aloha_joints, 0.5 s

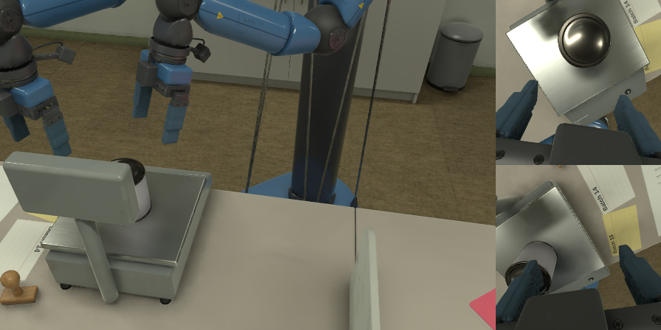R joints 1 58 37 0 -95 -1, 728 -222 272, 0 0 -100, 0 -100 0, 94. L joints -32 30 87 -4 -98 11, 586 -85 273, 32 -12 -94, -34 -94 0, 94. Torso joints 750. Camera 1083 389 741, -66 -37 -65, -49 87 1
[-0.562, 0.530, 1.517, -0.071, -1.709, 0.191, 1.00, 0.010, 1.017, 0.642, 0.000, -1.659, -0.010, 1.00, 0.750]

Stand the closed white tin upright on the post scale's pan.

done
